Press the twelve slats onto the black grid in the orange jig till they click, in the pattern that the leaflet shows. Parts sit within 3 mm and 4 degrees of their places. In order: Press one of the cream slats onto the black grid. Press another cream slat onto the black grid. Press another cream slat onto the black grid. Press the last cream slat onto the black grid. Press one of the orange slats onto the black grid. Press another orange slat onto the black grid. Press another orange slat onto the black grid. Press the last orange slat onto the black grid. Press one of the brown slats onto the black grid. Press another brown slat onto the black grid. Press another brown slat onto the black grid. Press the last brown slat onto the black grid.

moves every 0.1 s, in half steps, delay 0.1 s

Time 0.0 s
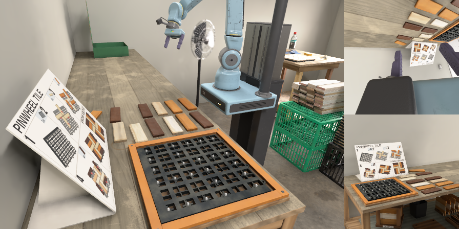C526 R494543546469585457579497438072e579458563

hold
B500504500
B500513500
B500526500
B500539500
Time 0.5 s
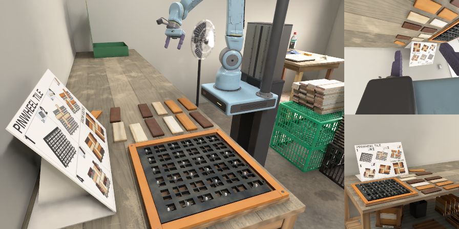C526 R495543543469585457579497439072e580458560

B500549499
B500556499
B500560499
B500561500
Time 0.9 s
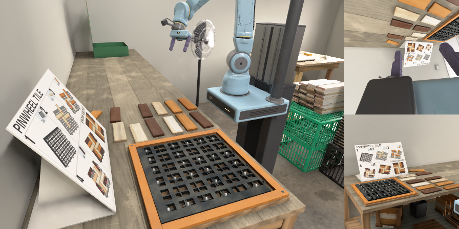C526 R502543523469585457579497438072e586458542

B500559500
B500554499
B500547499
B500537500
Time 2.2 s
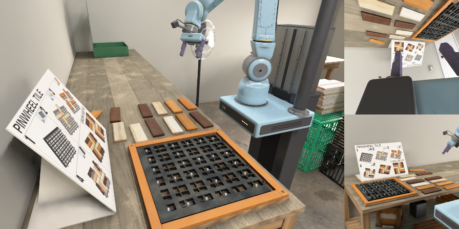C526 R513543491469585457579497438072e598458507

R472534491522474487500
R461548489529466484484
R452566484533460485500
R445580484540454487500
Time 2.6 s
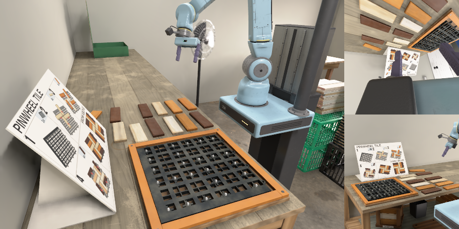C526 R507549489484593466588498453071e585460506

R441586482543452489500
R440588480546452492500
R443592480545452496500
R444592481544452500500
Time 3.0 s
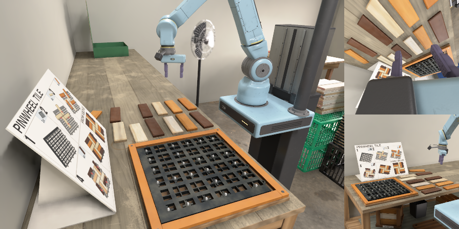C526 R494568486501600494599499487056e559468499

R452586484541458505500
R462574487532466507500
R476558492525472506500
R481546496520478507500
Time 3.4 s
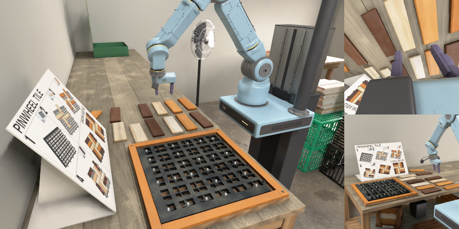C526 R484586483496597523598499518056e543481485

R491532498514486505500
R497520500506494502500
R499510502
hold
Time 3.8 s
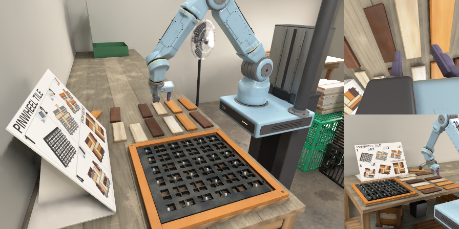C526 R481593482491594533596500529056e540486477

hold
hold
R496506512
R491512523
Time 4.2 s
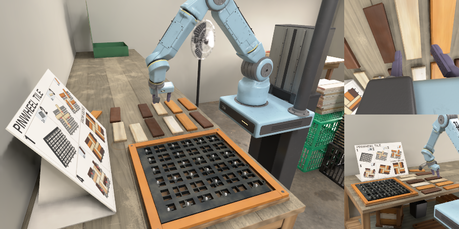C526 R481594482490594533596500529056e539486477

R487524530
R489532532501500498500
R493534522e476520509
R496532512
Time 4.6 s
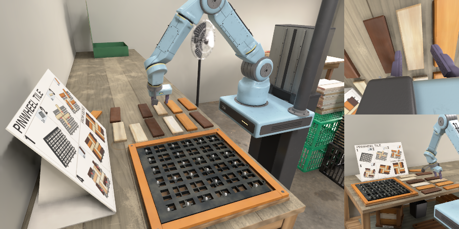C526 R479599489491594533596499529056e536489479

R500526507
R499520504
R502512504
R502506501500500500460
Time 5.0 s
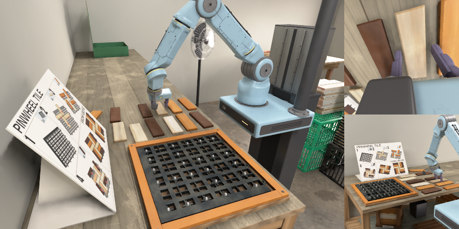C526 R479604490491594533596499529056e532492479

R500502500500500500460
R500500500500500500460
R500500500500500500460
R500500500500500500490
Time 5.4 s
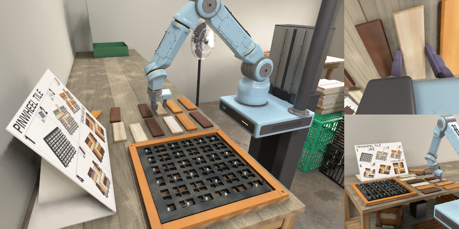C526 R479605490491594533596499529046e532492479

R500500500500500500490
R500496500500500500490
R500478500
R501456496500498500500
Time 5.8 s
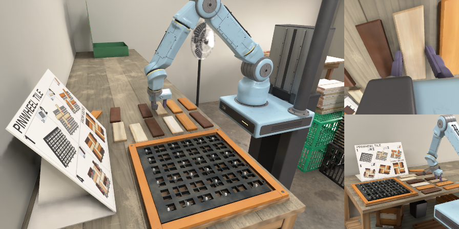C526 R479604490491594533596499529045e532492479

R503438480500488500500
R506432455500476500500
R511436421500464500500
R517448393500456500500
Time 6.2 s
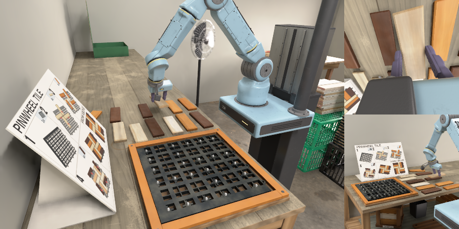C526 R479593486488594532593499537045e539485480

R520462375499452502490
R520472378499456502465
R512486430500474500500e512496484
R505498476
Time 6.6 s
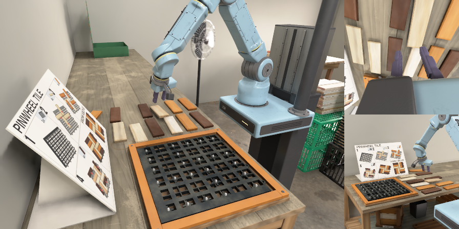C526 R483584459477594525574500567035e547481474

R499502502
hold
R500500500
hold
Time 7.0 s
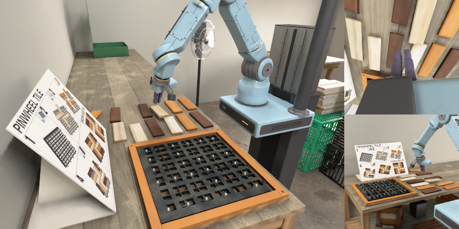C526 R483584458477594525573499568000e548481474

R500500500500500500540
R498500509498508499540
R499502519497520498540
R496512532495532496540
